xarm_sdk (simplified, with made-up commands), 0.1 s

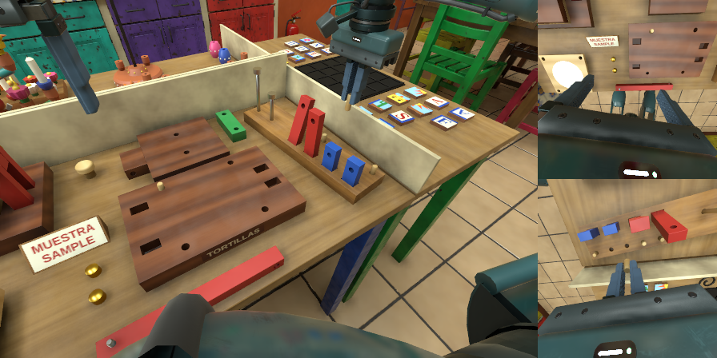R 514 -311 170, -1 0 -100, 93 37 0, 10. L 389 149 286, 0 0 -100, 0 -100 0, 110. Base. Head -16 46. Camera 107 -23 414, 67 -20 -71, -28 -96 0
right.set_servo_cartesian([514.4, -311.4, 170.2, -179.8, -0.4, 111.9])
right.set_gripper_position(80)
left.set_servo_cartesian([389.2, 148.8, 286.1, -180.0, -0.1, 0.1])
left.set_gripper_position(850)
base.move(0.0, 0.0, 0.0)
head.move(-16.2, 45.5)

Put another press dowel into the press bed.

right.set_servo_cartesian([516.6, -286.4, 197.8, -179.8, -0.3, 111.2])
right.set_gripper_position(0)
left.set_servo_cartesian([389.3, 148.9, 285.8, -180.0, -0.1, 0.1])
base.move(-0.1, 0.0, 0.0)
